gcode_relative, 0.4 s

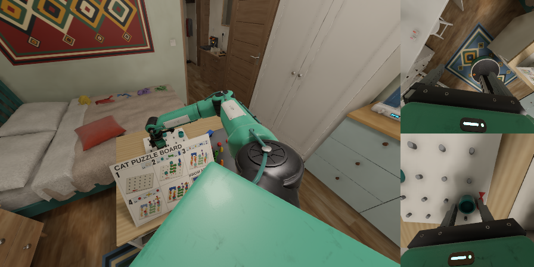R 602 -363 48, 1 1 -100, -96 26 -1, 51. L 518 461 447, 0 0 -100, 0 -100 0, 110. Base. Head -55 43. Camera 102 -68 696, 42 -60 -68, -82 -57 0

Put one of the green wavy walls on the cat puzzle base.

T1 G91 G1 X-6.0 Y-17.2 Z29.9
T2 G91 G1 X0.4 Y0.0 Z-0.1
